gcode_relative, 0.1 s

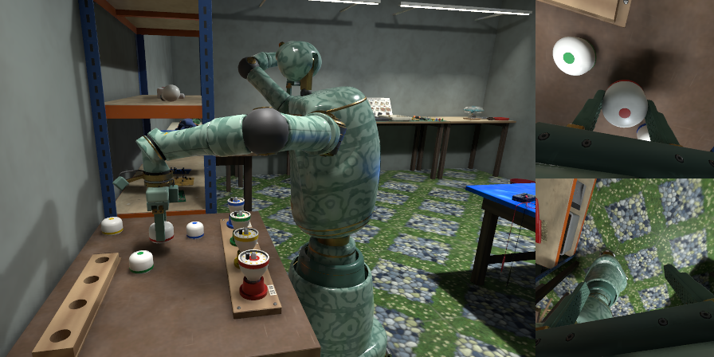R 92 -520 336, 0 1 -100, -68 -73 -1, 110. L 531 367 56, 1 0 -100, 19 -98 0, 57. Base. Camera 303 1147 411, -4 -96 -27, -100 4 2

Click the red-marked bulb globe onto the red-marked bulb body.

T2 G91 G1 X-14.0 Y14.7 Z10.0 A0.0 B0.0 C0.0 S50.5
